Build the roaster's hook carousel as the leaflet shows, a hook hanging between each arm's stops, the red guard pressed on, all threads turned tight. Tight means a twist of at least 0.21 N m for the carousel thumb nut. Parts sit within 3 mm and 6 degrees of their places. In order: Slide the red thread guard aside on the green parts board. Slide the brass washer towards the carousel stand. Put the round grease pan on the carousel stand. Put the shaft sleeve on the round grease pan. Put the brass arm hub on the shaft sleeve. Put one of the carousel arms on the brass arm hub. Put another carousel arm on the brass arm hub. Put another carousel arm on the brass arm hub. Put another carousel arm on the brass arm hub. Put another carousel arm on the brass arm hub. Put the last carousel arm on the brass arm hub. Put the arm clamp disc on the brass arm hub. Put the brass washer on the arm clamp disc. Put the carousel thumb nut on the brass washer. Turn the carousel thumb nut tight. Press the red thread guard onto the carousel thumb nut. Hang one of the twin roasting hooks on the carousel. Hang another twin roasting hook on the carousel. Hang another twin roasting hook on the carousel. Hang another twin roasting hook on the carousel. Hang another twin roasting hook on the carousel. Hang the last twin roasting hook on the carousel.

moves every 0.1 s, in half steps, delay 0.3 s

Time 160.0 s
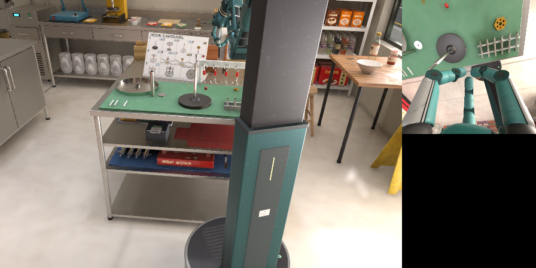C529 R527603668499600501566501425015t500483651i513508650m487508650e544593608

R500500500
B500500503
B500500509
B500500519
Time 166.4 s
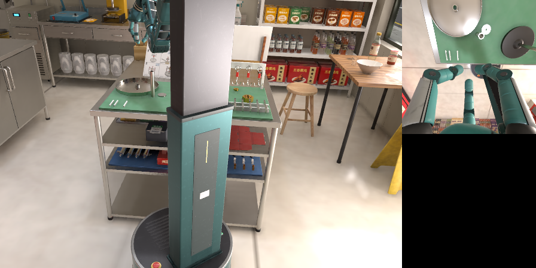C529 R425603677500600500582500443027t500478652i519511653m481511653e454593622

B506499425
B506499429
B506499434
B505499439
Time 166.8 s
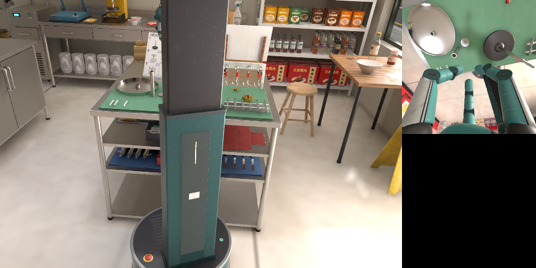C529 R456603690500600500566500425027t500478652i519511653m481511653e471593630

B504499444
B504499449
R498498498 B504500455
B503500462
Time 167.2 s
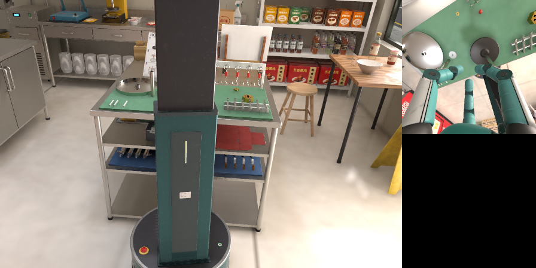C529 R483603696500600500550500413027t500478652i519511653m481511653e486593634

B502500469
R498500500 B502500476
B501500483
R498500500 B500500491
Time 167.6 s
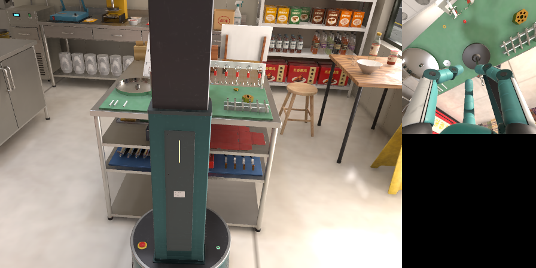C529 R501603696500600500538500408027t500478652i519511653m481511653e496592635

hold
hold
R498500500
hold
